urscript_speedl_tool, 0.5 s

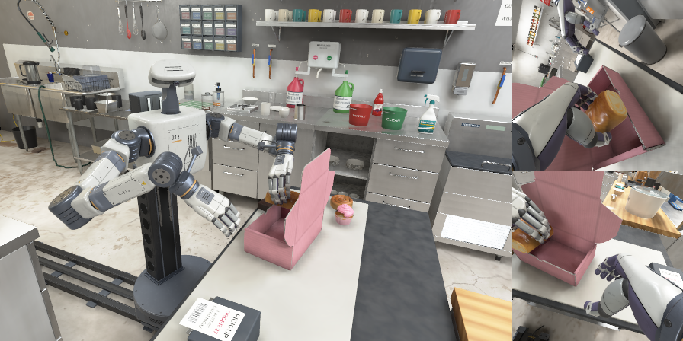R -76 475 753, 20 90 39, 89 0 -45, 58, tips 15 10 124, 21 83 125, 4 83 125, -12 84 122, -27 86 109. L 105 484 925, 27 94 -20, 49 5 87, 63, tips 15 -9 124, 21 -86 125, 4 -88 125, -12 -86 122, -27 -85 109. Camera 1484, 1 39 92, 100 -3 0

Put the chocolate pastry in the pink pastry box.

speedl(in_tool([0.000, 0.000, 0.000, 0.00, 0.00, 0.00]), a=5) # right
rq_move(102) # right
set_thumb([0.000, 0.000, 0.000]) # right
set_index([0.000, 0.000, 0.000]) # right
set_middle([0.000, 0.000, 0.000]) # right
set_ring([0.000, 0.000, 0.000]) # right
set_little([0.000, 0.000, 0.000]) # right
speedl(in_tool([-0.058, -0.165, 0.044, 0.03, 0.01, 0.06]), a=5) # left
rq_move(127) # left
set_thumb([0.000, 0.000, 0.000]) # left
set_index([0.000, 0.000, 0.000]) # left
set_middle([0.000, 0.000, 0.000]) # left
set_ring([0.000, 0.000, 0.000]) # left
set_little([0.000, 0.000, 0.000]) # left
